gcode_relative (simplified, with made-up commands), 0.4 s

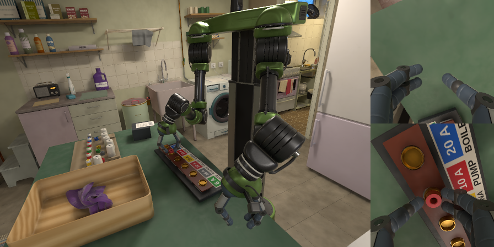R 474 -33 58, -2 5 -100, -88 47 4, 26, tips 0 -22 145, 12 22 147, -12 21 146. L 598 471 113, 0 0 -100, 77 -63 0, 30, tips 0 24 145, 12 -23 147, -12 -23 147. Base. Camera 902 685 529, -55 -74 -38, -78 62 -7

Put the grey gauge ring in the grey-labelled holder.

T1 G91 G1 X4.5 Y-5.8 Z15.4 A0.0 B0.0 C0.0 S29.3
T1 M100 (thumb) 0.0 -1.4 0.0
T1 M100 (index) 0.0 1.9 0.1
T1 M100 (middle) 0.0 2.3 0.1
